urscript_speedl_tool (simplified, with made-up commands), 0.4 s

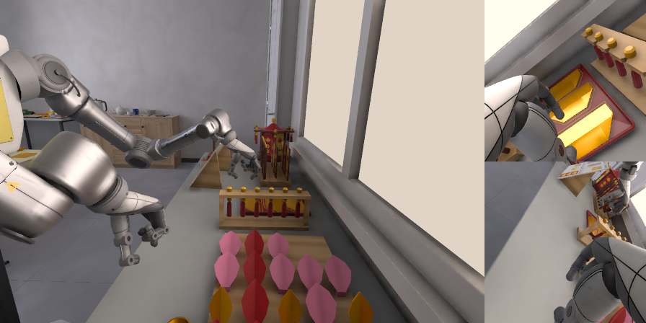R -185 308 423, 17 98 -7, 28 2 96, 26, tips 15 21 122, 17 80 124, 7 47 80, -11 44 72. L 12 307 874, -3 100 0, -100 -3 2, 27, tips 15 -21 122, 17 -80 124, 7 -47 80, -11 -43 72. Base. Camera 412, 1 27 96, 100 -2 0

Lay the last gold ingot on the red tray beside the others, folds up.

right: speedl(in_tool([-0.001, 0.000, 0.001, 0.00, 0.00, 0.00]), a=5)
right: rq_move(189)
right: set_thumb([0.000, 0.000, 0.000])
right: set_index([0.000, 0.000, 0.000])
right: set_middle([0.000, 0.000, 0.000])
right: set_ring([0.000, 0.000, 0.000])
left: speedl(in_tool([-0.002, 0.066, -0.092, 0.00, 0.00, 0.00]), a=5)
left: rq_move(190)
left: set_thumb([0.000, 0.000, 0.000])
left: set_index([0.000, 0.000, 0.000])
left: set_middle([0.000, 0.000, 0.000])
left: set_ring([0.000, 0.000, 0.000])
set_base([0.000, 0.000, 0.000])
